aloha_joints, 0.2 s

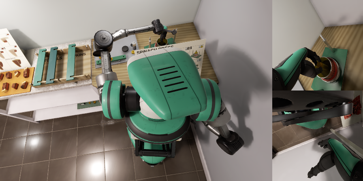R joints -41 34 -21 142 0 -110 1, 37 -255 725, -67 -58 -46, 40 23 -89, 96, tips 15 -12 123, 21 106 124, 4 106 125, -13 107 122, -28 104 102. L joints 115 16 -109 85 78 -53 56, 584 -55 974, 0 0 -100, -93 36 0, 13, tips 16 -32 124, 24 -62 125, 5 -59 125, -10 -43 56, -22 -42 51. Torso joints 234. Base. Camera -177 43 1778, 39 9 -91, 4 -100 -8
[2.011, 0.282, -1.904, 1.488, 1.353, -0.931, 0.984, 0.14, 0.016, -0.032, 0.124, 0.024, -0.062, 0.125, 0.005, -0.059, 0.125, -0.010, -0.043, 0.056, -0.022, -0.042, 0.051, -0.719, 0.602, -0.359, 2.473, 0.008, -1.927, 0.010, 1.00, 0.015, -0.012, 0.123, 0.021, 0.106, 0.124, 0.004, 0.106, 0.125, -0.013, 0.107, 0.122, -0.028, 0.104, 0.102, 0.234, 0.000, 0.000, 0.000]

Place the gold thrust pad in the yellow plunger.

[2.013, 0.282, -1.902, 1.487, 1.356, -0.934, 0.982, 0.00, 0.016, -0.032, 0.124, 0.024, -0.062, 0.125, 0.005, -0.059, 0.125, -0.011, -0.042, 0.056, -0.021, -0.041, 0.051, -0.719, 0.602, -0.359, 2.473, 0.008, -1.927, 0.010, 1.00, 0.015, -0.012, 0.123, 0.021, 0.106, 0.124, 0.004, 0.106, 0.125, -0.013, 0.107, 0.122, -0.028, 0.104, 0.102, 0.234, 0.000, 0.000, 0.000]
